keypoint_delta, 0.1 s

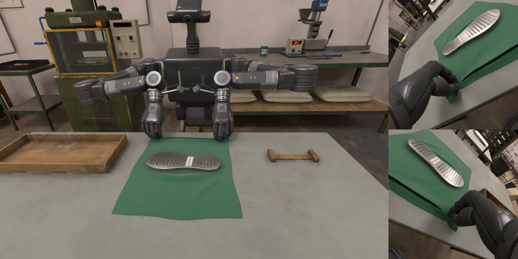R -154 412 691, 0 100 0, -8 0 -100, 0, tips 12 46 122, 21 46 124, 3 48 125, -12 47 122, -28 49 110. L 81 413 676, 0 100 -1, 8 1 100, 0, tips 17 -42 125, 22 -55 126, 6 -49 125, -13 -47 122, -28 -49 109. Base. Camera 1249, -1 49 87, 100 3 0

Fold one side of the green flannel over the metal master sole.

R499483500501500505500500496t503493500i500511501m501513500r499516501l498517501 L500504500500500503500500503t504463479i497523489m499510494r500500500l500500500 B500500500
